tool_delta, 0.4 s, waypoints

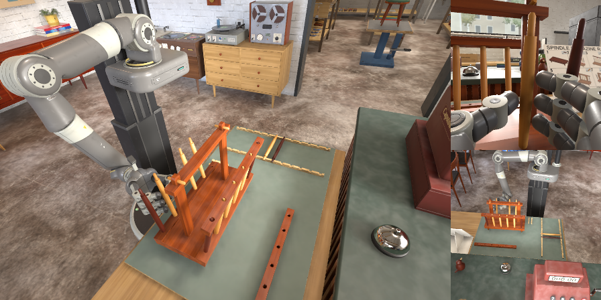R -208 543 448, 74 -17 -65, -65 4 -76, 17, tips 0 -21 176, 30 20 178, 0 20 178, -30 20 178. Base. Camera 1500, -3 64 77, 100 5 0

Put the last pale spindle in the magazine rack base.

R512495458505500497509t500495500i500503500m500504500r500504500 B500500500
